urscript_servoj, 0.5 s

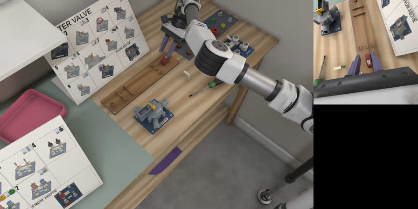R joints -25 105 108 73 96 103 -133, 850 22 81, 0 59 -81, 100 -1 -1, 31. Torso joints 615. Base. Camera 299 632 931, 38 -39 -84, -71 -70 0
servoj([-0.4303, 1.8258, 1.8773, 1.2792, 1.6767, 1.8036, -2.3246])
rq_move(183)
set_torso([0.615])
set_base([0.000, 0.000, 0.0000])

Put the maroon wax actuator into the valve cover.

servoj([-0.4332, 1.8225, 1.8828, 1.2881, 1.6788, 1.7890, -2.3280])
